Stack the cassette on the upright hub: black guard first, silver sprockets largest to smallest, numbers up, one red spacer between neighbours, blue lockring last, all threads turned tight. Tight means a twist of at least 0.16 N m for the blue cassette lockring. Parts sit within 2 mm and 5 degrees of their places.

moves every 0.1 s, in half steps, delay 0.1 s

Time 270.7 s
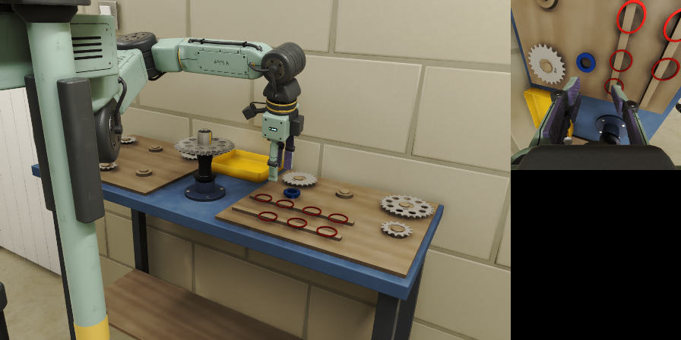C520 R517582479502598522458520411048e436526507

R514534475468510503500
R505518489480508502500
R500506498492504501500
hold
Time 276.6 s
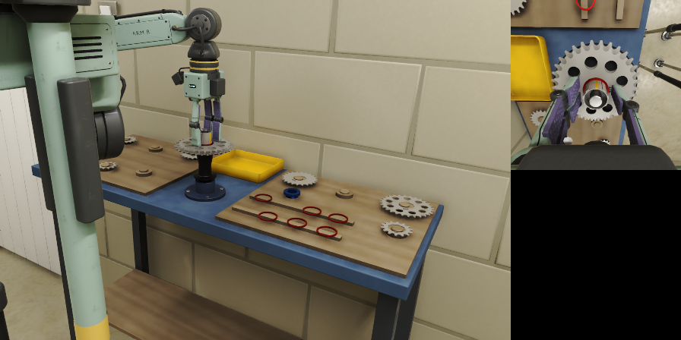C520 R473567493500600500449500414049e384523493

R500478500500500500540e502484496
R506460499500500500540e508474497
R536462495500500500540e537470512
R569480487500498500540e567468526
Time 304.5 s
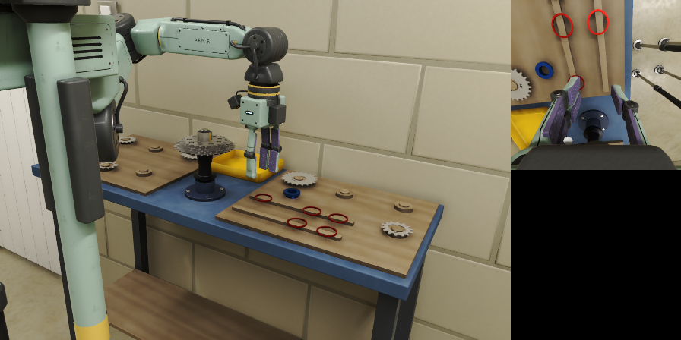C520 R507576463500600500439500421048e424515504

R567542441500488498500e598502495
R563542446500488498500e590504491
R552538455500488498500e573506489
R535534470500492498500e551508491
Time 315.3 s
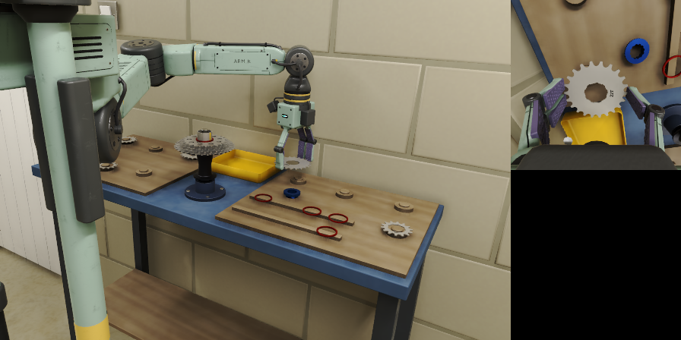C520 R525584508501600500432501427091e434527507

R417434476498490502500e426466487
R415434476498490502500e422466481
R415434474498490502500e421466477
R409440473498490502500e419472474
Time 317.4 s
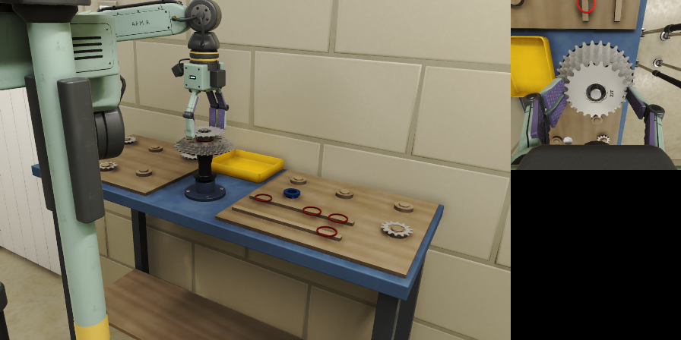C520 R473562493500600500449500414091e384518491

hold
R500514500
R500528500500500500510
R500522500500500500509
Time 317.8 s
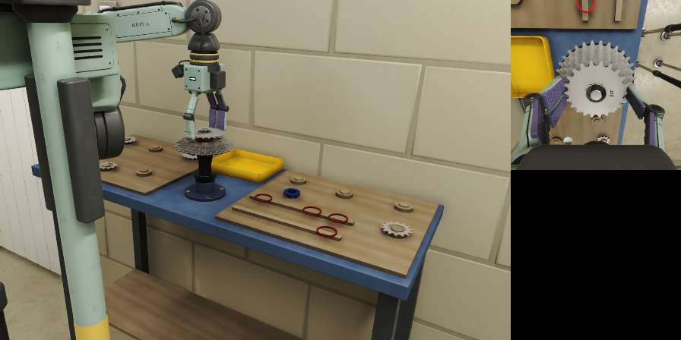C520 R473564493500600500449500414091e384519492

hold
hold
R500496500
R502478500
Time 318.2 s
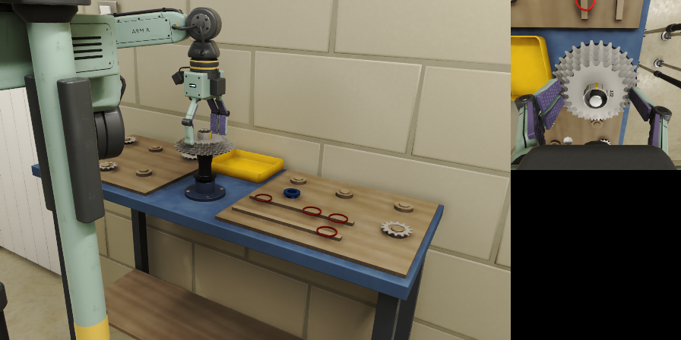C520 R473567493500600500449500414100e384521492

R508462495500500500460e510474497
R534464483500500500460e535466509
R563480468500500500460e562466522
R581504460500500500460e579474531
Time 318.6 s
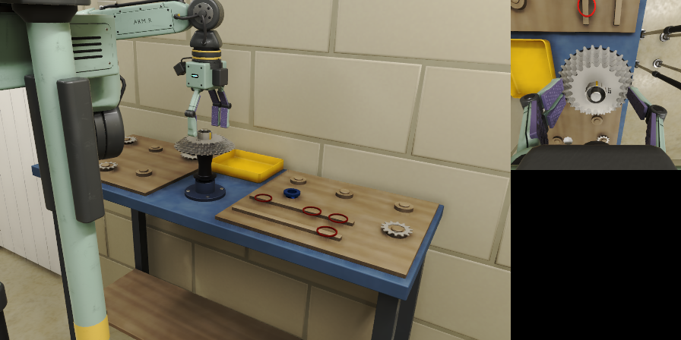C520 R476561491500600500449500414091e387516492

R586522457500500500465e589482532
R584536458e587490528
R582542458e587494524
R579544460e589522530
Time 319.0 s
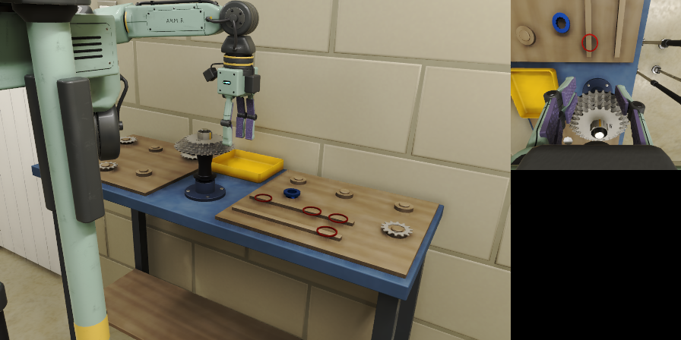C520 R494564482499600500449500414055e406511499

R581546460e596544533
R581548460e594532521
R582548458
R580546458
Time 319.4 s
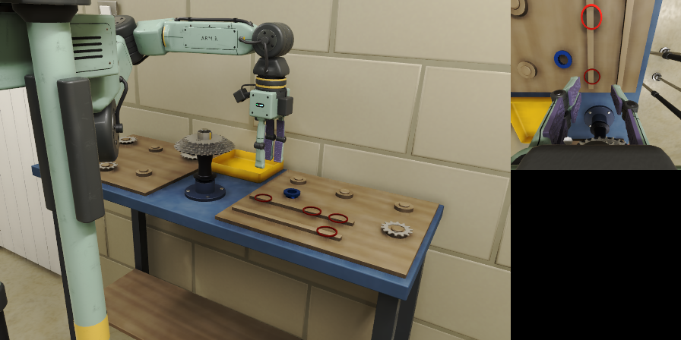C520 R511574474499600500449499414047e427517505

R579546460
R571546465e580516494
R561542468e569514491
R542536480e546514494
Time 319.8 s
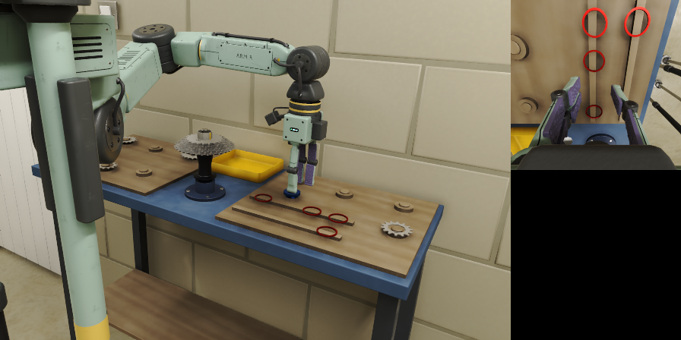C520 R528584466499600500449499414047e447520504

R523530490
R508518497
hold
hold
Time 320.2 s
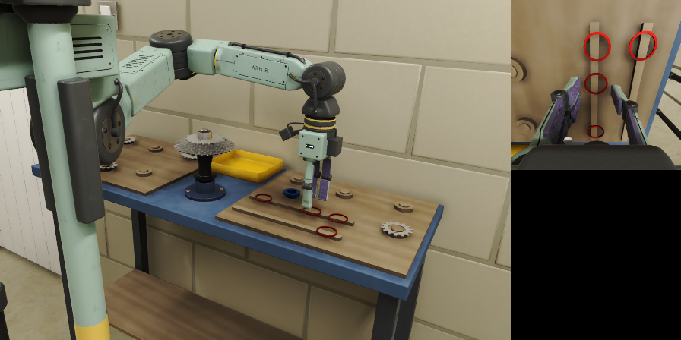C520 R534590463499600500449500414047e454523504

hold
R500514502
R502526500
R502524500
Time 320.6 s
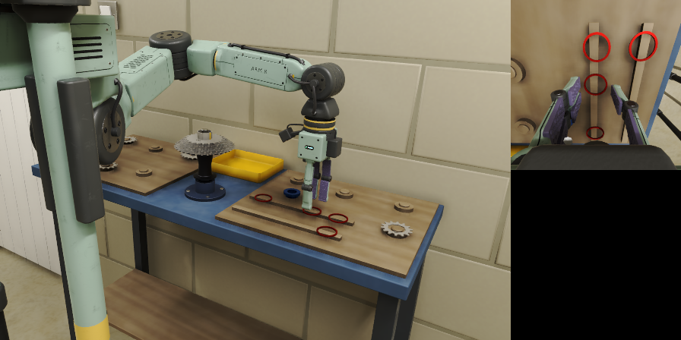C520 R534591463500600500449500414047e454523504

R500516500
hold
R500502500
R500500500500500500488
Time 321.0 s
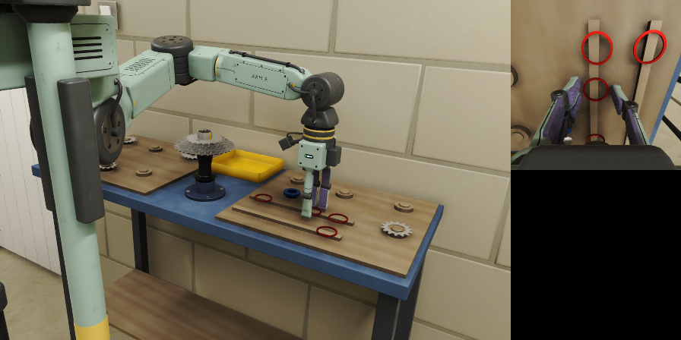C520 R534595463500600500449500414047e454525504

hold
hold
hold
hold
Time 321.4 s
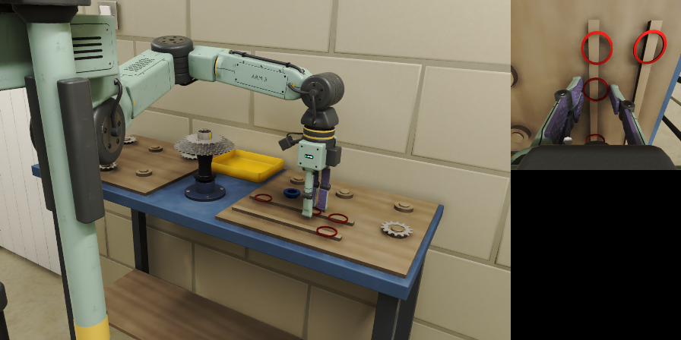C520 R534595463500600500449500414040e454526504

hold
R500498500
R500486500
R498474502
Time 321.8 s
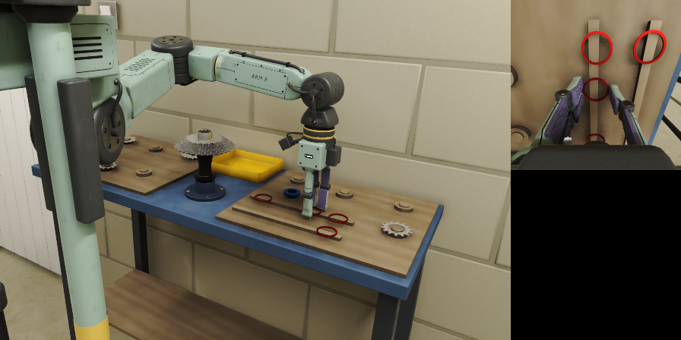C520 R534594463500600500449500414040e454525504

R485460508e480476500
R469448515e462470502
R448442527e436472506
R431448535e420476506
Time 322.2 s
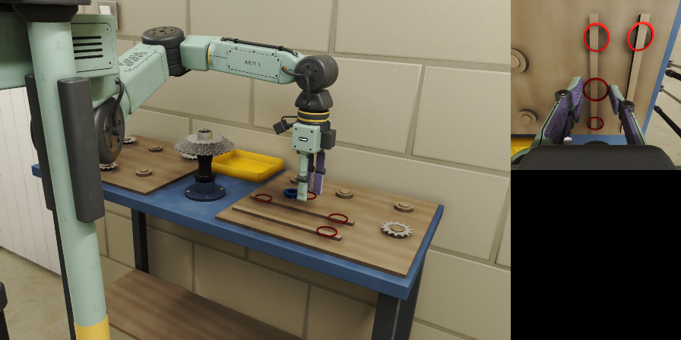C520 R530585465500600500449500414040e450521504

R423450540
R421448540
R423450538
R421452540e409488491
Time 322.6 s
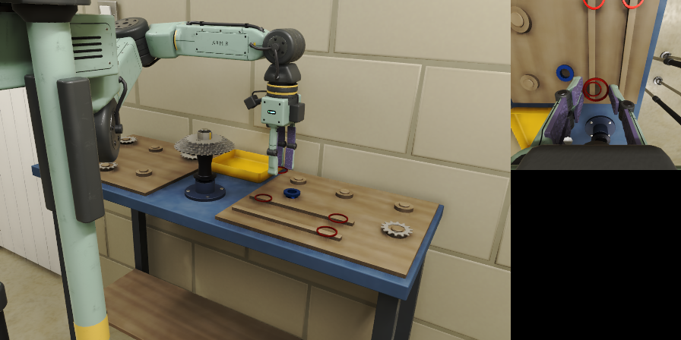C520 R513574473501600500449500414040e431517505

R421452540e410486485
R421450540e412492482
R421452540e416500480
R420456542e415504476
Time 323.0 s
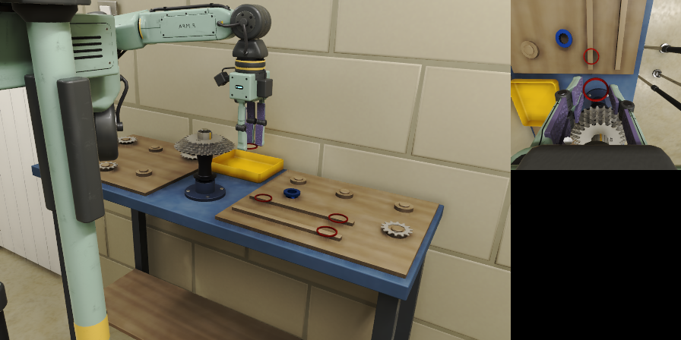C520 R496563481501600500449500414040e411515502

R418466542e419510474
R418474542e421512471
R429488535e426502467
R444500527e440488464
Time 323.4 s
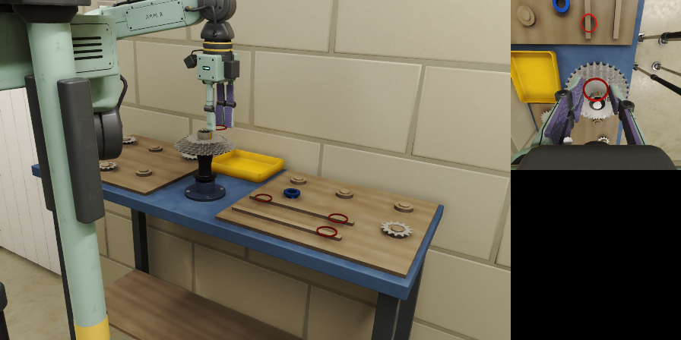C520 R479556490501600500449500414040e393517496

R468510517e463490475
R487512509e483498490
R498508502
hold
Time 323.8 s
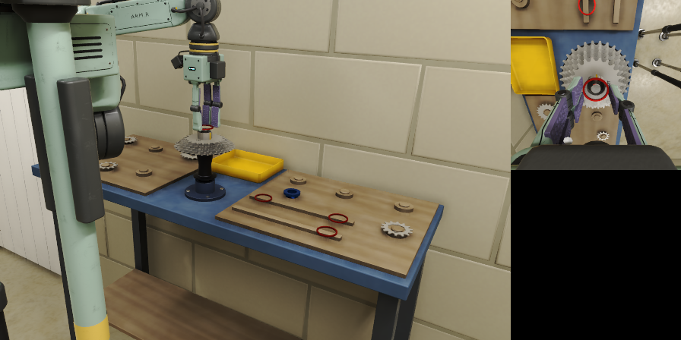C520 R473558493500600500449500414040e385516491

hold
R500500500
R500502500
R500506500
R500510500
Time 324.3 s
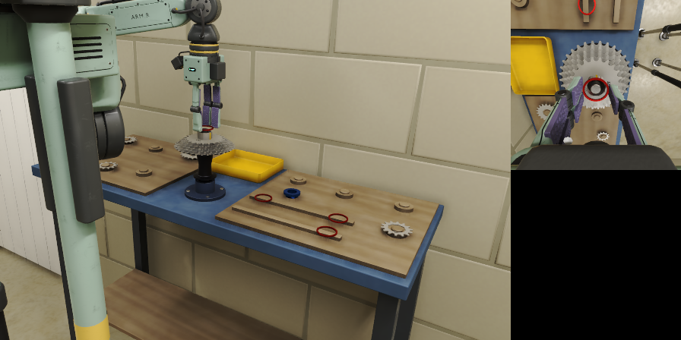C520 R473558493500600500449500414040e385516491

R500516500
R500518500
R500520500
R500518500
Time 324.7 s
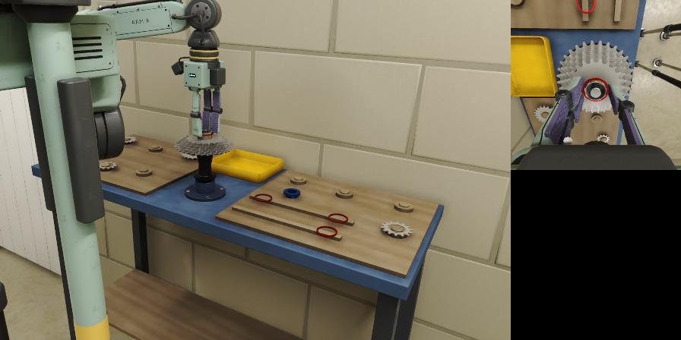C520 R473562493500600500449500414040e384518491

R500510500
R500504500
hold
hold
R500500500500500500510
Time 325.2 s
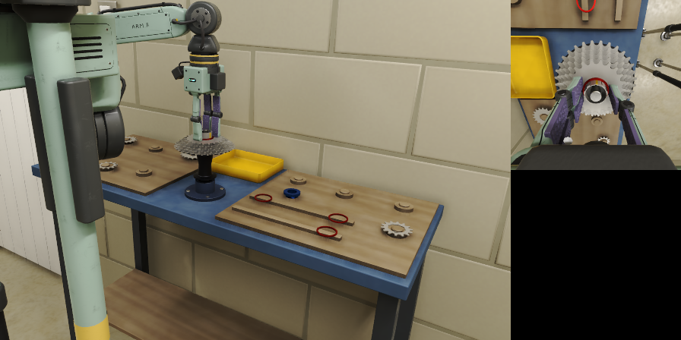C520 R473564493500600500449500414040e384519492

R500500500500500500509
hold
hold
R498496502500500500538
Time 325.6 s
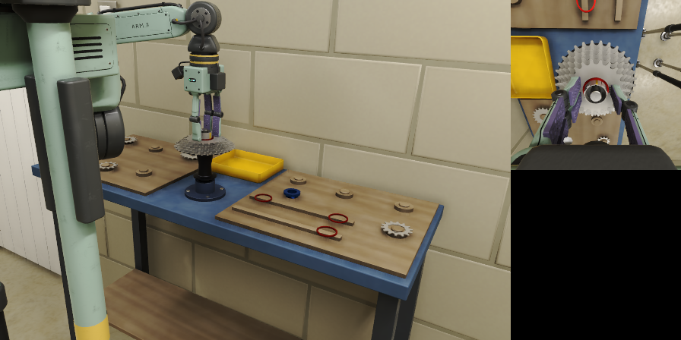C520 R473564493500600500449500414049e384519492

R499478506
R496462517
R489466547500498500500e495490494
R482482580e491500495
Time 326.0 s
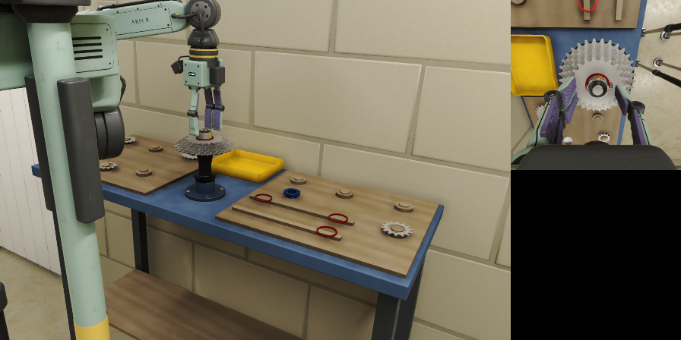C520 R473559494500600500449500414064e384518491

R477504599500496500500e494508499
R478522601500496500500e491494493
R476542601502496500500e496498496
R477556597502496500500e496520504
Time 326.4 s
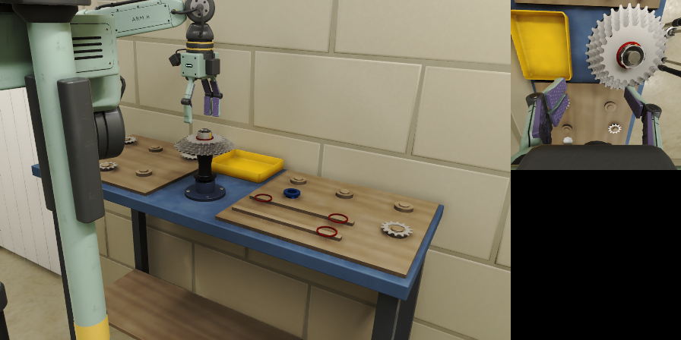C520 R468559513500600499451499413087e383518490

R479566590502496500500e501534512
R480570586
R482570584502496500500
R480572586502496500500
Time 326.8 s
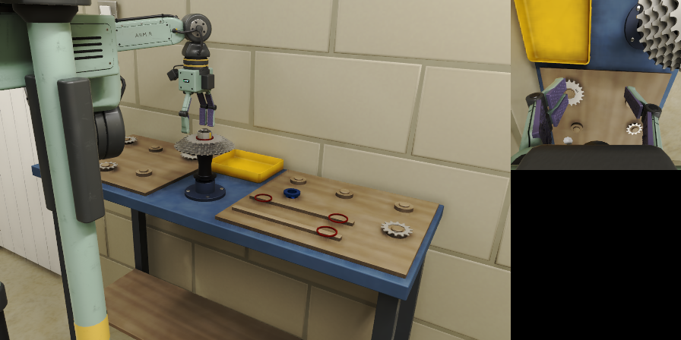C520 R463572533500600499453499412087e383524492

R481566578502496500500e513532515
R486558564
R492548543504498500500
R496540524
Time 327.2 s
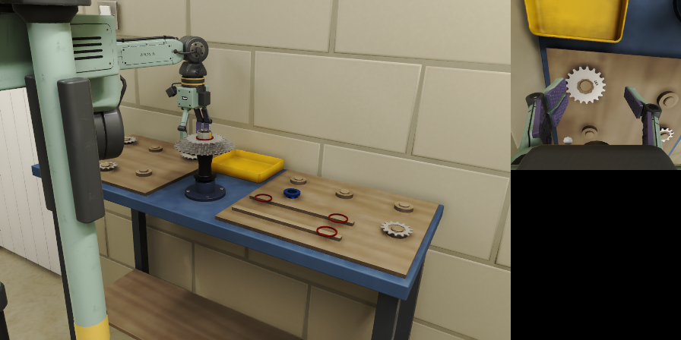C520 R459586549500600499456499410087e386531496

R499522510
R500506504
hold
R500500500
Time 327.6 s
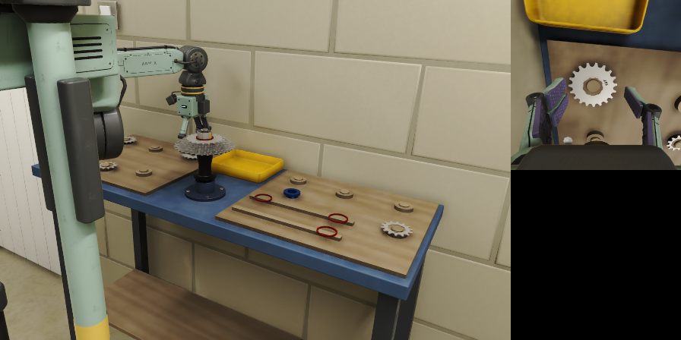C520 R458591552500600500456500410087e387534497

R500502500
R500506504500498500500
R503512508
R503516506
R502518502
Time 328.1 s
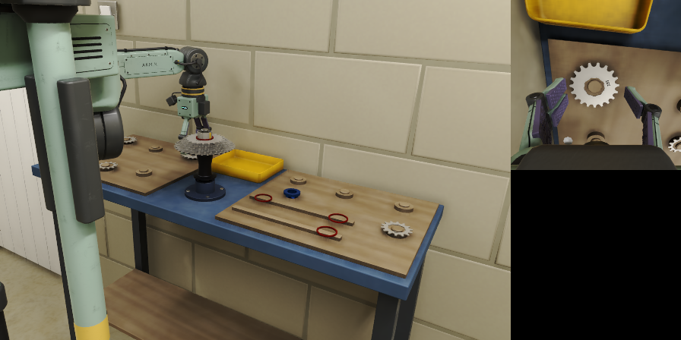C520 R459592553500600500457500410087e387535497

R500516500
R500514500
hold
hold
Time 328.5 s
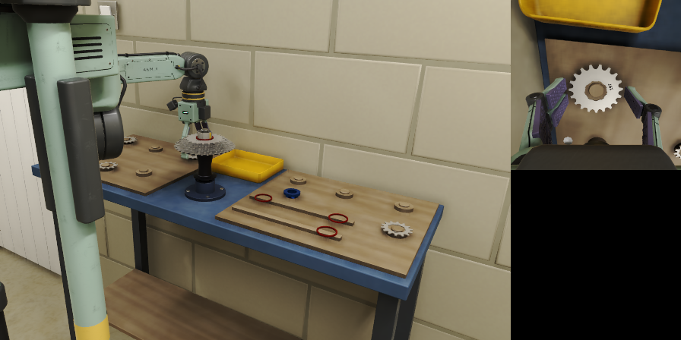C520 R459596553500600500457500410087e388537497

R500500500500500500484
hold
R500500500
hold
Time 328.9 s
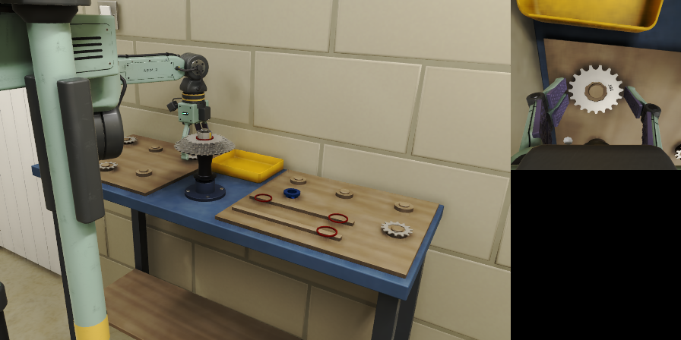C520 R459596553500600500457500410084e388537497

hold
hold
hold
hold
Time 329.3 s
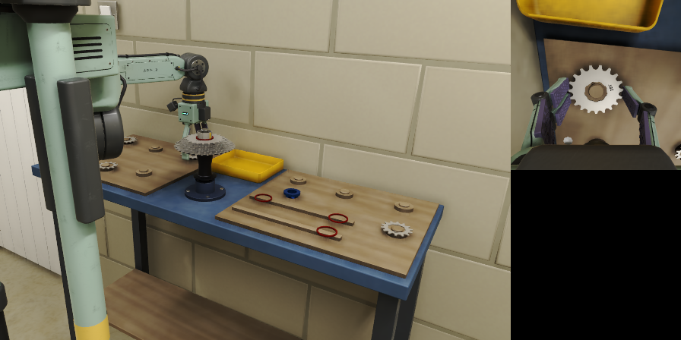C520 R459596553500600500457500410079e388537497

R500498500
R500486500e502486500
R500470498500502500500e500480498
R504452483500508500500e495476494
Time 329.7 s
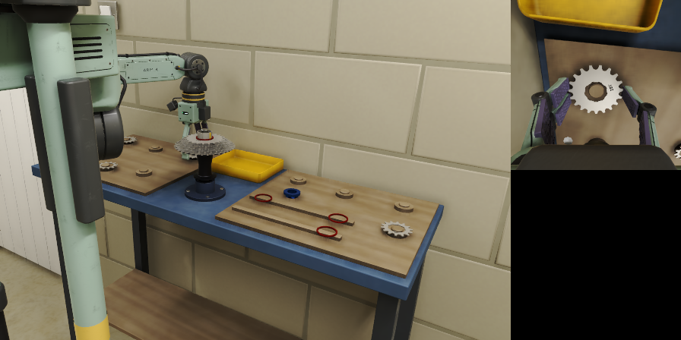C520 R459595553500600500457500410079e388536497

R508442463500514500500e491470491
R512434441500516500500e485464485
R515430424498516500500e484462483
R520430416498516500500e486462483
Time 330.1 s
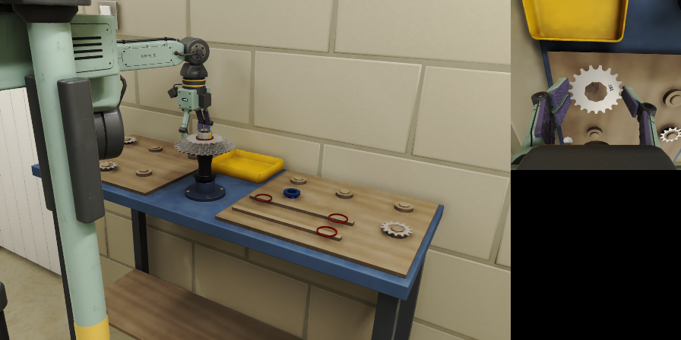C520 R460583546500600501450501414079e386530495

R520432414498516500500
R520432414498518500500
R520434414498518500500
R521442410498516500500e499466488
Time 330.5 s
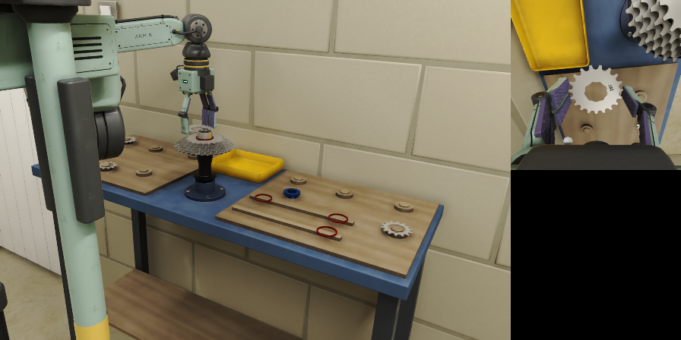C520 R465569528500600501439501421079e383523492

R521452404498516500500e503466490
R522468397498516500500e503476494
R524484399498516500500e506484497
R522496414496516500500e510492503
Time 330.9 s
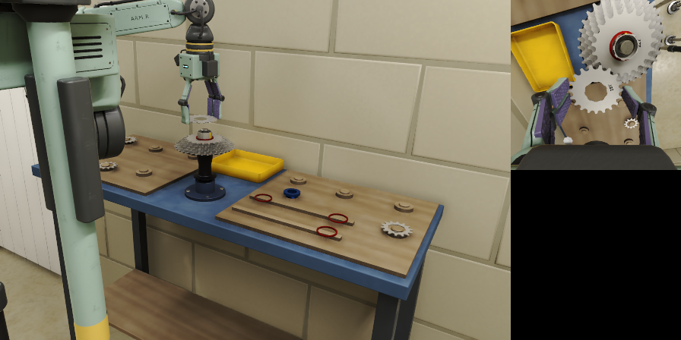C520 R469558508500600501430501428079e383516489

R516502434496516500500e509498505
R510508459
R506510481498504498500
R502508496
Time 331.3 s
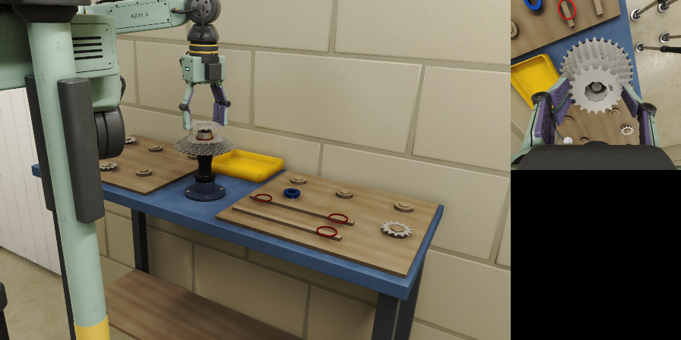C520 R473559493499600500423500436079e384515490

hold
R500500500
hold
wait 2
R500506500
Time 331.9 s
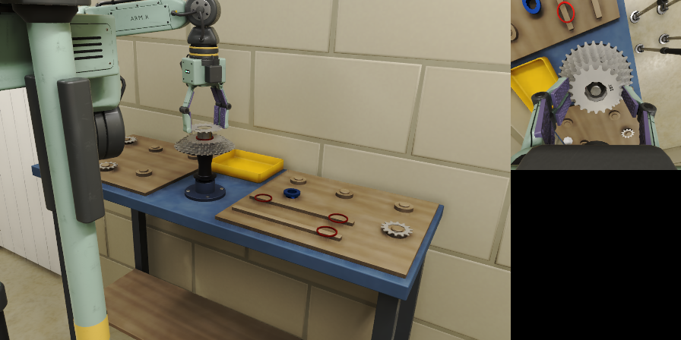C520 R473560493500600500423500436079e384516490

R500512500
R500512500
R500510500
hold
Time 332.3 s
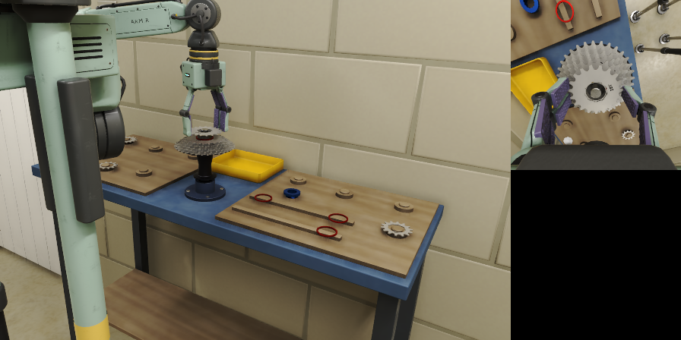C520 R473562493500600499423500436079e384517490

hold
R500500500
hold
R500502500
R500510500
R500516500500502500510
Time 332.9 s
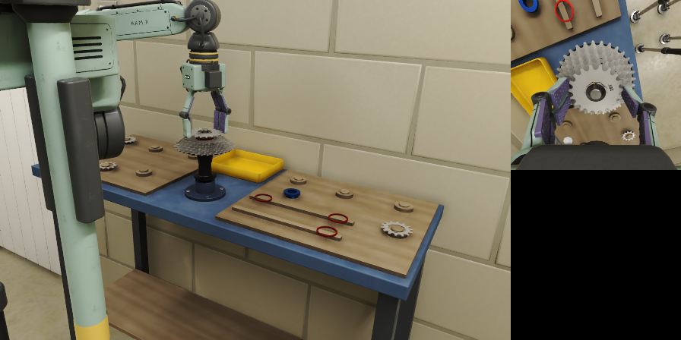C520 R473563493500600500423500436079e384517491

R500512500500502500509
hold
hold
R500498500502498500500
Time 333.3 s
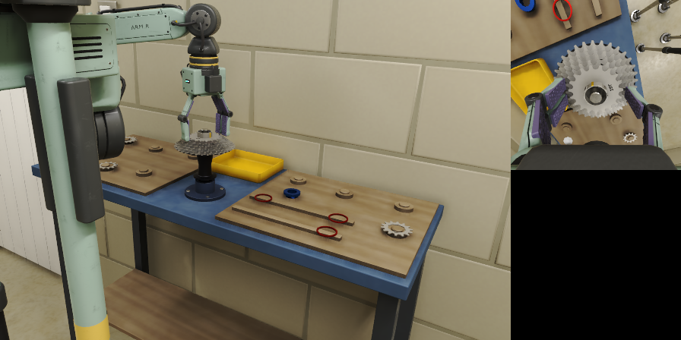C520 R473565493500600500422500437088e384518491

R504482500500492500500e504480496
R512464495500484500460
R538466482500480500500
R566482472500480500500e564460518
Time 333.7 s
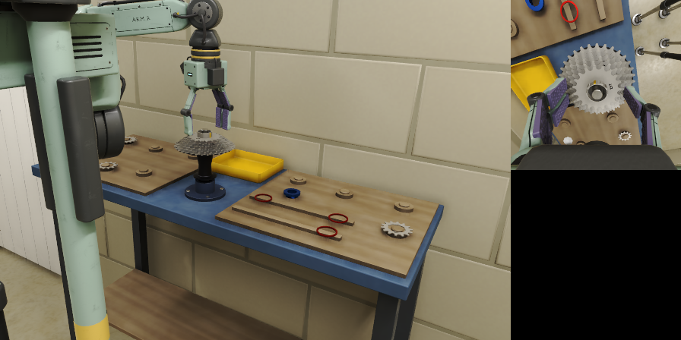C520 R475560492500600500428500431082e385515490

R581508466500482500500e579470527
R581528466500482500500e586506540
R571552469500482500500e578524541
R564570474500482498500e567520530
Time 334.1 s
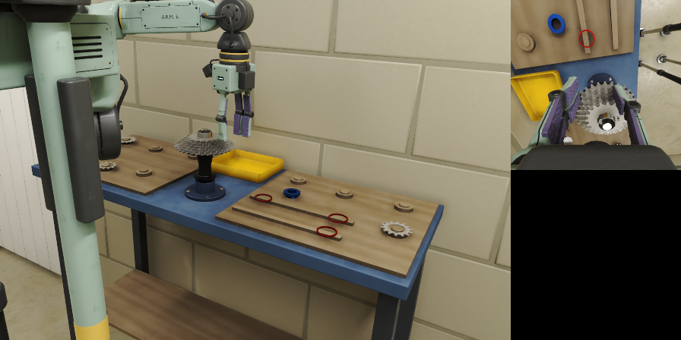C520 R492563485500600500438500422048e400510496

R556578476500482498500e558518522
R550580477500484498500e556520519
R542576480500490498500e550518515
R535566485e544522514
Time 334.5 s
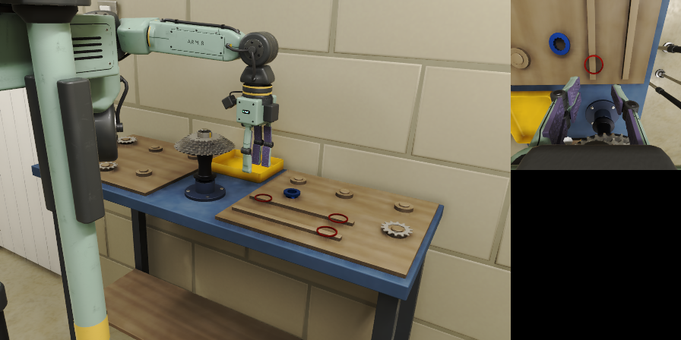C520 R503580480499600500448500414048e415514502

R523550492
R514538495
R506522497
hold
